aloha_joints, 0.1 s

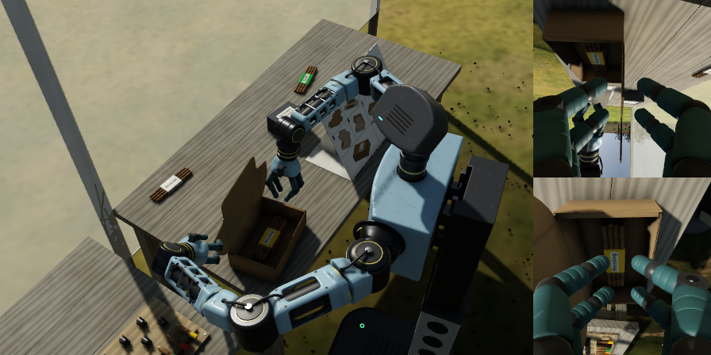R joints 86 44 -95 113 90 -71 -112, 424 -82 173, 0 25 -97, -100 0 0, 20, tips 19 -19 130, 19 17 130, -19 17 130, -19 -17 130. L joints 87 57 -100 81 138 -65 -171, 523 198 206, -2 -72 -69, 100 0 -3, 28, tips 19 22 131, 19 -22 131, -19 -22 131, -19 22 131. Torso joints 730. Base. Camera -68 917 1495, 32 -58 -75, -90 -43 -6
[1.527, 0.997, -1.748, 1.413, 2.404, -1.140, -2.986, 0.25, 0.019, 0.022, 0.131, 0.019, -0.022, 0.131, -0.019, -0.022, 0.131, -0.019, 0.022, 0.131, 1.507, 0.776, -1.656, 1.969, 1.569, -1.236, -1.961, 0.18, 0.019, -0.019, 0.130, 0.019, 0.017, 0.130, -0.019, 0.017, 0.130, -0.019, -0.017, 0.130, 0.730, 0.000, 0.000, 0.000]

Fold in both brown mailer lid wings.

[1.511, 0.998, -1.723, 1.413, 2.388, -1.147, -2.976, 0.25, 0.019, 0.022, 0.131, 0.019, -0.022, 0.131, -0.019, -0.022, 0.131, -0.019, 0.022, 0.131, 1.509, 1.053, -1.593, 2.040, 1.760, -1.188, -2.205, 0.25, 0.019, -0.022, 0.131, 0.019, 0.022, 0.131, -0.019, 0.022, 0.131, -0.019, -0.022, 0.131, 0.729, 0.000, 0.000, 0.000]
